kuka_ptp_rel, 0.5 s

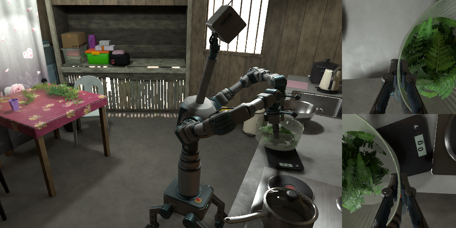R joints 141 32 -99 97 -67 88 -117, 519 -95 301, 25 8 -97, 4 -100 -7, 4. L joints 147 37 -106 100 115 -84 58, 518 139 302, 26 -8 -96, -4 -100 7, 4. Torso joints 189. Base. Camera 571 -1340 928, -43 80 -41, 88 47 0

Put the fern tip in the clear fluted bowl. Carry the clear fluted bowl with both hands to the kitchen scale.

R: PTP_REL {A1 -2.03, A2 5.61, A3 -2.56, A4 -1.65, A5 -2.56, A6 -0.90, A7 -7.12}
R: GRIP(0.0)
L: PTP_REL {A1 -3.60, A2 -9.26, A3 -0.69, A4 -7.11, A5 -0.79, A6 3.48, A7 1.36}
L: GRIP(0.0)
